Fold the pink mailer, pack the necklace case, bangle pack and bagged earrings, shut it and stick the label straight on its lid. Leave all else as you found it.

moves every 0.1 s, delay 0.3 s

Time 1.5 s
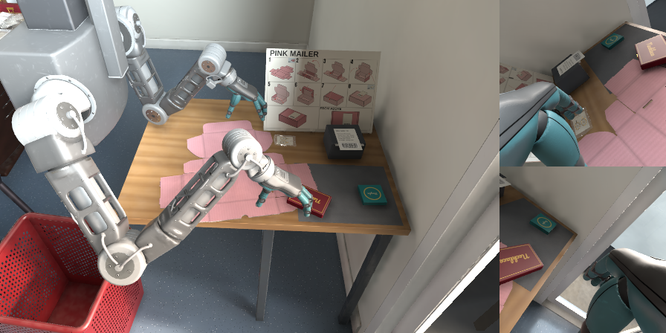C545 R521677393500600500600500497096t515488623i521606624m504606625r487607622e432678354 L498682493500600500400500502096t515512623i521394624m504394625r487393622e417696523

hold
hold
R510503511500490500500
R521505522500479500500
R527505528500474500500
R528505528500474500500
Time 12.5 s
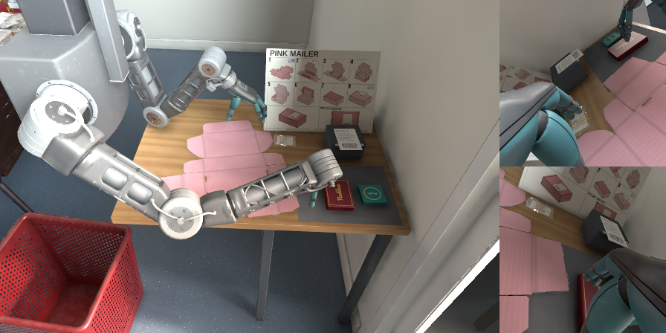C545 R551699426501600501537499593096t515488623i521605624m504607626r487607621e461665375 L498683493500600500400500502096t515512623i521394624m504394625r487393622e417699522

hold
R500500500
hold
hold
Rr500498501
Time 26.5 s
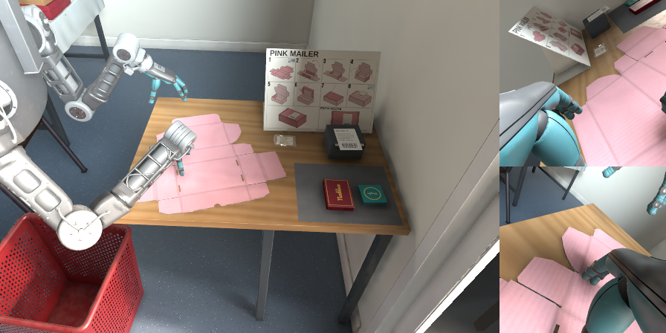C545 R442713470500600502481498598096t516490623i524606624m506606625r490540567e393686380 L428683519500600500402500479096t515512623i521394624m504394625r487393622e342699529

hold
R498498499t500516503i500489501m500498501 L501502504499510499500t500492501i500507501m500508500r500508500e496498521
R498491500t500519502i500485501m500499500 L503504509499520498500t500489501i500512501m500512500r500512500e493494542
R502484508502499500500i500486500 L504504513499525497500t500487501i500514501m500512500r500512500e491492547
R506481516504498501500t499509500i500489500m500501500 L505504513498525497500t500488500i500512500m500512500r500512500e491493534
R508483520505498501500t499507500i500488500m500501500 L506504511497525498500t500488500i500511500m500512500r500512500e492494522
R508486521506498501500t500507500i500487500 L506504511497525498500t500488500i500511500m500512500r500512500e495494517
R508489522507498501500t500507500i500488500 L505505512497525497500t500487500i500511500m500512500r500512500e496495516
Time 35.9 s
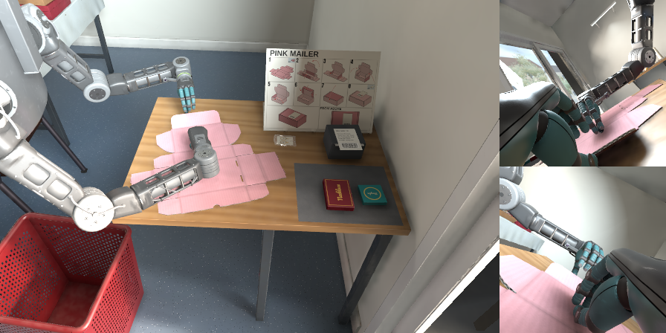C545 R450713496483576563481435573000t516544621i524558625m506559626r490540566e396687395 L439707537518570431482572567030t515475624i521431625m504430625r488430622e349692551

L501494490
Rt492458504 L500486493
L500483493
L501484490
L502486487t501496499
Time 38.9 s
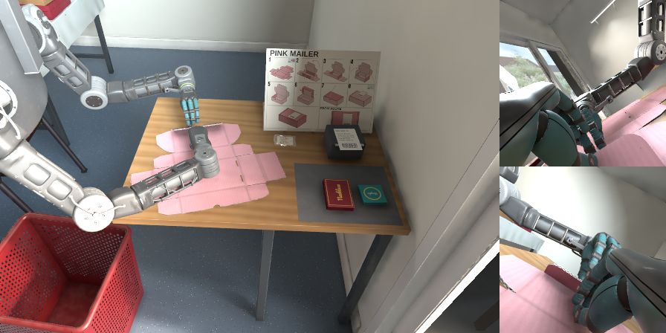C545 R451713496483576563481435573000t517544621i524558625m506559626r490540566e396687395 L446703512518570431482571568030t515476625i521431625m504430625r488430622e350694543

L495503514520500505500
L495505513520500505500t500498500
L495506514521500505500t500496500
L496506513520500505500t500496500
L497504509512500503500t500496500
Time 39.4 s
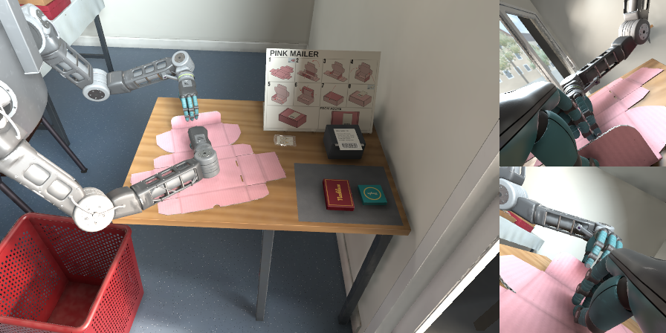C545 R451713496483576563481435573000t517544621i524558625m506559626r490540566e396687395 L444702520511591459476542588036t515481625i521431625m504430625r488430622e351690554

hold
L498501501501500500500
hold
hold
hold
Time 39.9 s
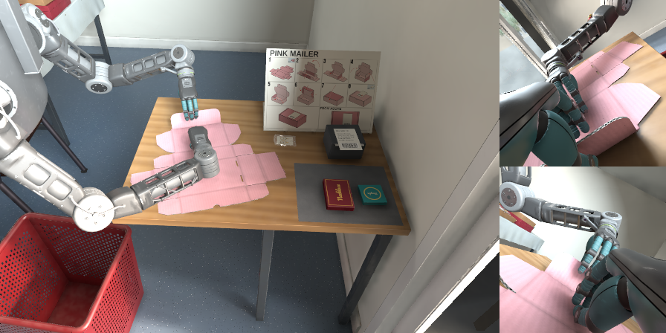C545 R451713496483576563481435573000t517544621i524558625m506559626r490540566e396687395 L443704525505598480474521594031t515476625i521431625m504430625r488430622e352687559

hold
L498501500
L497501500
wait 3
R494509499498500499500 Lt500494500i500505500m500504501r500505500
R492502497497500499500
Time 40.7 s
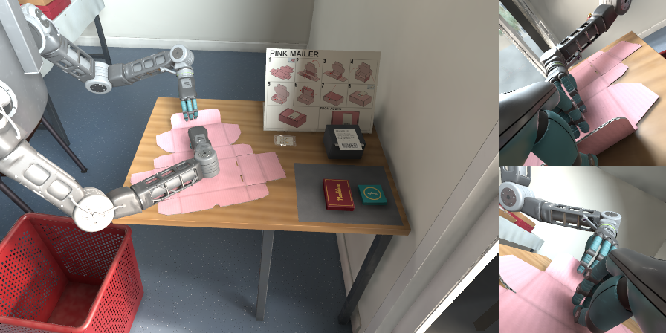C545 R450713496483576563481435573000t517544621i524558625m506559626r490540566e396687395 L442705525505598481474520595030t515475625i521431625m504430625r488430622e351687559

R493496498 Lt500494500i500505500m500505500r500505500
R496493498t496463502 Lt500495500i500505500m500506500r500505500
R498491500t499470501 Lt500495500i500505500m500506500r500505500
R498490503t502478500 Lt500494500i500506500m500506500r500505500
R499486501t503487500 Lt500494500i500506500m500506500r500505500
R501483493t504498500 Lt500494500i500506500m500506500r500505500
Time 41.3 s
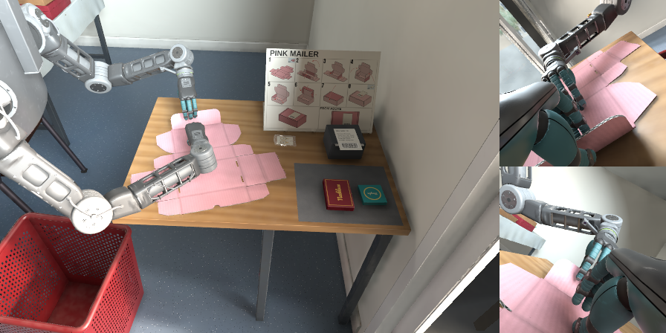C545 R448709496484577562480436574021t509522626i524558625m506559626r490540566e396687393 L442705525505598481474520595016t515468625i521438626m504437626r488437622e351687559

R505484480t504519500 Lt500494500i500506500m500506500r500505500
R508491468t503526499 Lt500495499i500506499m500506499r500506500
R510497457t502523498 Lt500493497i500504498m500502498r500506500
R511501451t501514498e498494473 Lt501486495i499506497m500503498
R512502449e498493473 Lt502480492i499508496m500503497r500503499
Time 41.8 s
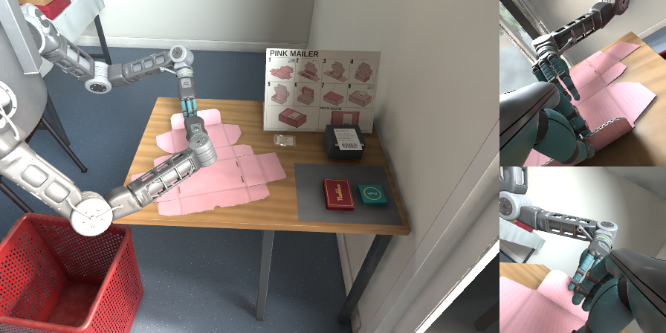C545 R449702493484578561480437575032t513511626i524558625m506559626r490540566e397686390 L442704525505598481474520595002t515461625i521445626m504445626r487444622e351687559

R513502449e498493475 Lr501504498
R512502450 Li500509497m501504498
R512502451
R511505456
R509508464
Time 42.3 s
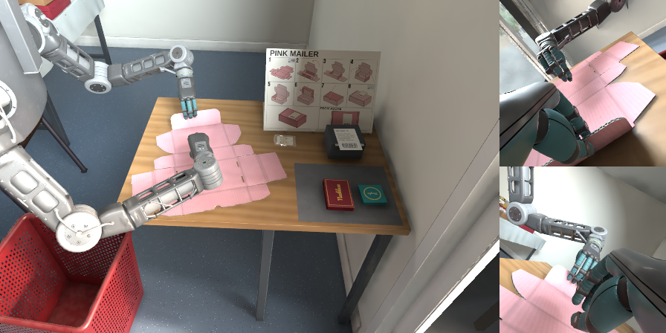C545 R456701466484577561480437575008t515535624i524558625m506559626r490540566e395683374 L442705525505598481475520595000t515460625i521447625m504446625r487447622e351687559

R505514478
R503519490
R501522497
R501522498
R500522497
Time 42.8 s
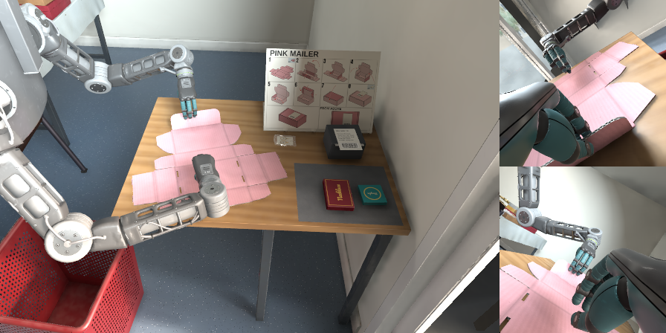C545 R461705448484577561480437575008t515535624i524558625m506559626r490540566e395681369 L442705525505598481475520595000t515460625i522447626m505446625r488447622e351687559

R500521497
R499517499t499493502
R497512503t498485505
Rt498480507
Rt497476507
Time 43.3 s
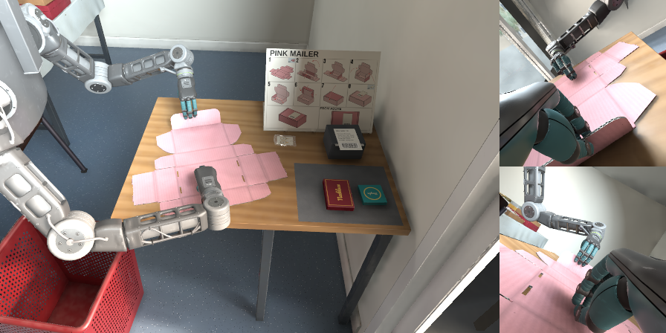C545 R462715446484577562480436574000t517549619i524559625m506559626r490540566e395682372 L442704525505598481475520595000t516460625i522447625m505446625r488448622e351687559

Rt497473507 L499499500
Rt496470507 L501488496504499502500i498509496m499503499
Rt496468507 L503476490508499503500
Rt496465507 L504466486512500503500
Rt495463507 L505462483515500503500
Rt495461507 L506458478517500504500e539477500
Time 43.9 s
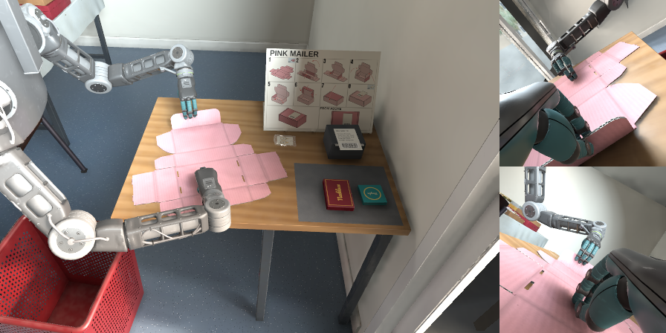C545 R462714446484577562480436574000t517549620i524559626m506559626r490540566e395682372 L442703524504598482474518595000t516460625i522447625m504446625r488447622e352687559

Rt495458506 L507457473518499504500r501506497e545465506
Rt495457506 L508458467519500504500e550453507
Rt494455505 L509460462519500505500e554445499
L511464457520499505500e554441487
L512469453520499505500e552439475
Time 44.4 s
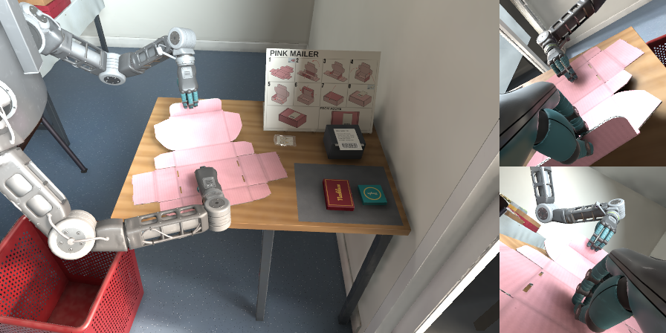C545 R462714446484577562480436574000t517546621i524558625m506559626r490540566e395682372 L445682513497599512474487596000t515460624i520447625m503446625r487447622e375671562

L512475450520500504500e547438464
L513480448520500504500e541436454
L513486448519499504500e532439446
Rt493456504 L513492450518499504500e523444438
L512498453516500503500e514454433
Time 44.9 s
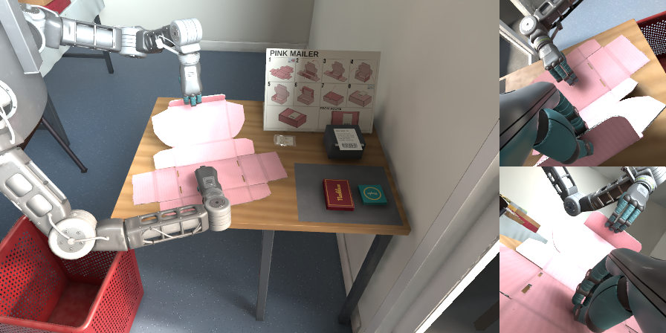C545 R462714446484576562480436574000t517545621i524558625m506559626r490540566e395682372 L451666494488589543477455586000t515460624i520447625m503446625r488446622e397646553

Re499502502 L511501458514500502500e505465432
L507502474509500501500e500482454
L503501490t500482493e498493483
R497514501498500500500
hold
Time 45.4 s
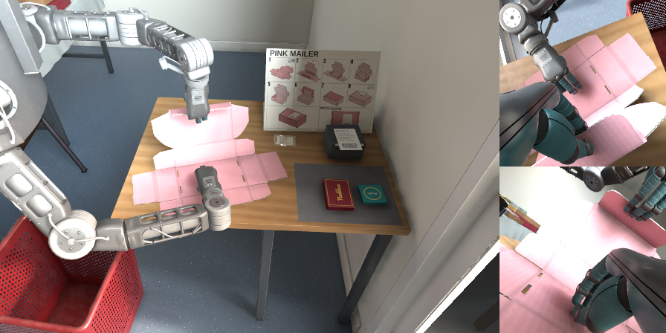C545 R462714446484576562480436574000t517544621i524558625m506559626r490540566e395682372 L457661470480570568482429568000t515460624i521446625m503446626r487446623e408620521

Rt493457505 L501501500
R496514500
L499500500500500500500
Rt493457504
hold
